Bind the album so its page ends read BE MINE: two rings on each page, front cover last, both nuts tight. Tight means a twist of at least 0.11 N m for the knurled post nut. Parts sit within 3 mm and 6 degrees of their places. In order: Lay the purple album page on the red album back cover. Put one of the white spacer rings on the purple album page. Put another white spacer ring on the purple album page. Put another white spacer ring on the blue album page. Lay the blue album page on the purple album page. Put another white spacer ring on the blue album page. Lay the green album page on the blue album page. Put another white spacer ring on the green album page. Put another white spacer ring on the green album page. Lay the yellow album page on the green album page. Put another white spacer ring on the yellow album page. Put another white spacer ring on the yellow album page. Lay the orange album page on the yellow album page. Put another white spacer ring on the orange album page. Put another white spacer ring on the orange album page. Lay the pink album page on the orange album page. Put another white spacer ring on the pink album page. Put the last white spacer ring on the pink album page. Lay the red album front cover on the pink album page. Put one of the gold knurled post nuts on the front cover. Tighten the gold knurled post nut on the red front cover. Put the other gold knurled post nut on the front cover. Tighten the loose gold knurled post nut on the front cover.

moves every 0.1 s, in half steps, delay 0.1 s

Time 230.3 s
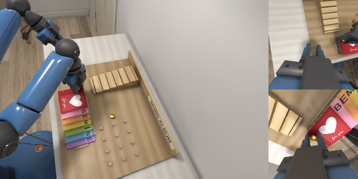C555 R460658353500600500486500401028e430613281 L443639395557582500500500400024e372627334

R500498500500384500500
R500500500500384500500
R500500500500384500500
R500500500500384500500
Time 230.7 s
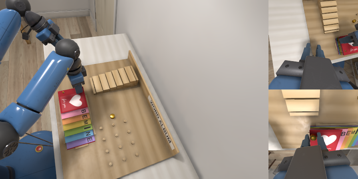C555 R460658353500600500568500427028e430613280 L443639395557582500500500400024e372627334

R500500500500384500500
R500498500500384500500
R500498500501384498500
R500500500501384498500
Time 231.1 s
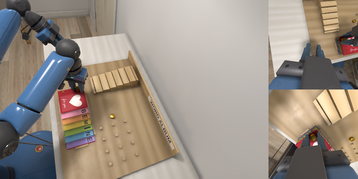C555 R461657353500600500600500508028e430613280 L443639395557582500500500400024e372627334

R498500499500384500500
R500498500500384500500
R500500500500384500500
R500500500501384498500
